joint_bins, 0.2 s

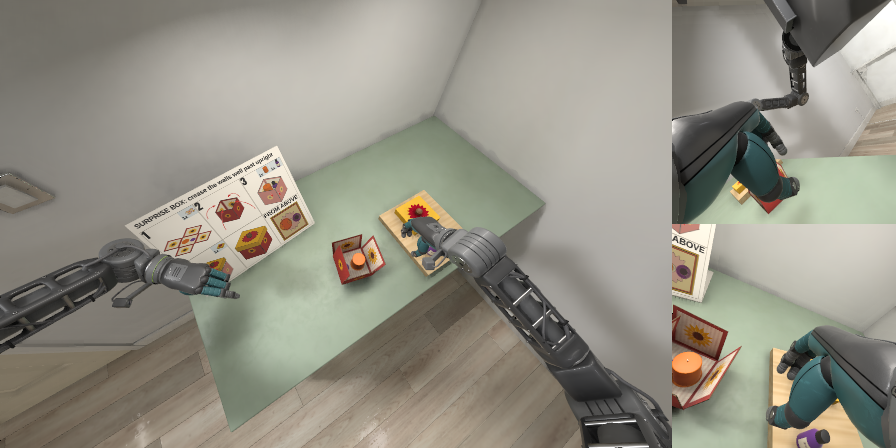R joints 11 47 -22 126 35 -73 32, 476 -214 142, 0 8 -100, 98 20 2, 44, tips 15 17 124, 24 76 126, 6 76 125, -10 40 66. L joints 92 84 -123 109 -17 69 65, 325 257 183, -14 -60 -79, 14 77 -62, 20, tips 15 -23 124, 15 -72 126, 6 -43 74, -10 -41 66. Torso joints 469. Base. Head 0 62. Camera 224 0 734, 47 0 -88, 0 -100 0

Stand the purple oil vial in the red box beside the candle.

107 148 158 117 159 152 117 117 128 128 128 128 128 128 128 128 128 128 128 128 128 128 128 128 128 128 128 53 128 128 128 128 128 128 128 128 128 128 128 128 128 128 128 128 128 128
